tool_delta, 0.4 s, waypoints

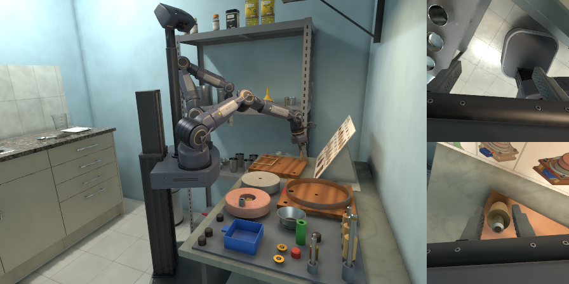R 482 441 1334, 25 97 1, 2 0 -100, 42. L 92 290 1578, 0 100 0, 6 0 -100, 110. Base. Camera 503, -1 25 97, 100 5 0

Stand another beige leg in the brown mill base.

R519504424500500500500 L500500500500500500500 B500500500
